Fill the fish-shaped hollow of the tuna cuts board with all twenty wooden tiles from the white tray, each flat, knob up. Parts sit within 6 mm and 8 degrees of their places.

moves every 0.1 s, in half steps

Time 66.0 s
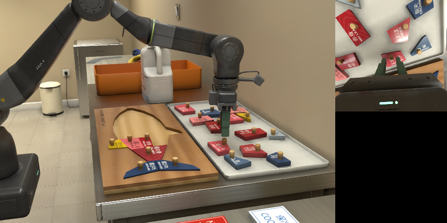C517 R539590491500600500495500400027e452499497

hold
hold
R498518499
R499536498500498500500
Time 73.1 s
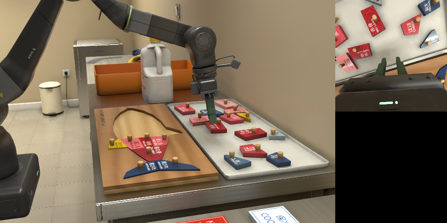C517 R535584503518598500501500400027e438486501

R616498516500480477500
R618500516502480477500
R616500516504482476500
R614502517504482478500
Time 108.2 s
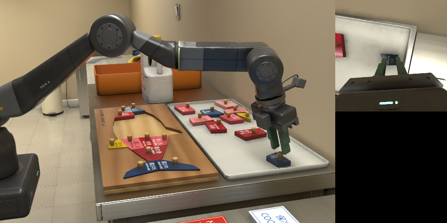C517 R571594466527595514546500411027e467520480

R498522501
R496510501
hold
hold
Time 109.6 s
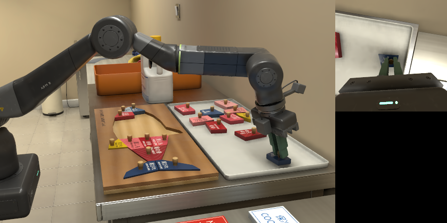C517 R571595466527595514547500412012e467520480

R483436515
R469430531500502500500
R442444555500510500500
R421468575500520500500
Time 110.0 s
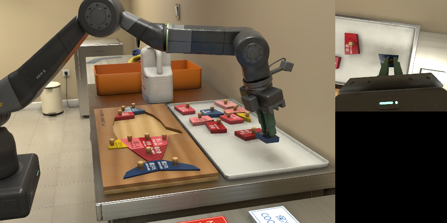C517 R563583475528595513542500409012e459507484

R410486589500530500500
R408494589500540500500
R408498587501546502500
R408500587501550502500
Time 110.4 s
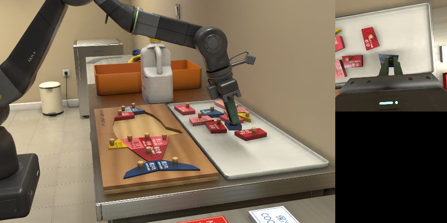C517 R543582494531595504512500401012e442489495

R409500587500550500500
R409498587500550500500
R407498585501552502500
R409500587501552502500
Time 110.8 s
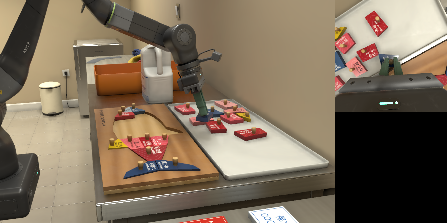C517 R524582512530595492475499403012e428480506

R409500587502552499500
R409500587502552499500
R407500585500552500500
R409500585501552502500
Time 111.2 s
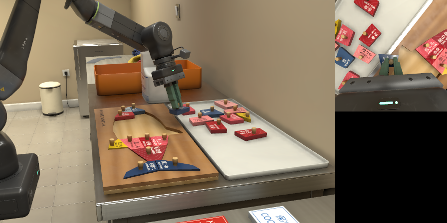C517 R504582531525595481440499420012e418477515

R409498585502552501500
R409498585502550499500
R407500585500542500500
R411504584501534502500
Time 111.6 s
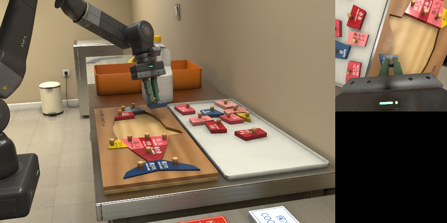C517 R485582550518595473417500444012e410476523

R419516576502524501500
R432528564502514499500
R460536538
R485538514
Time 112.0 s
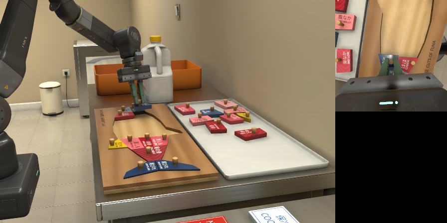C517 R473589562516595472413500451012e406478531

R498524499
hold
hold
R498498499
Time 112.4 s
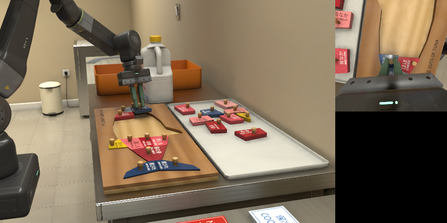C517 R473591562515595473413500451012e407479532

hold
hold
R501500496
R500500494
hold
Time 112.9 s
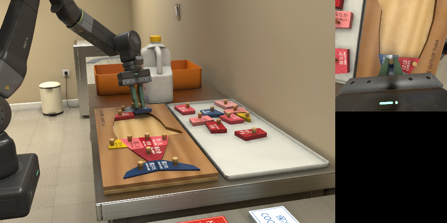C517 R473591561515595473413500451012e407479532

hold
R499498496
hold
hold
R499500498
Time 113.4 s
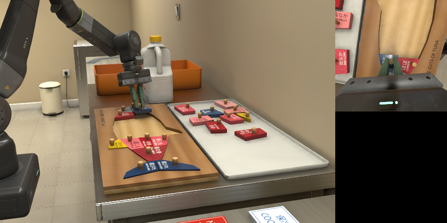C517 R473591561515595473413500451012e407479532

R499504498501500502500
R499508498
R499508498
R498508499
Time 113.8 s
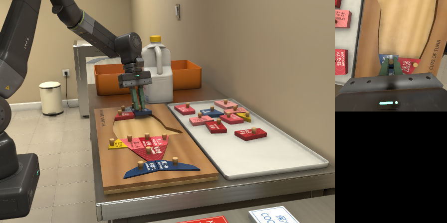C517 R473593561514595473413499451012e408479533

R498508501
R497506503
R495504505
R493504506
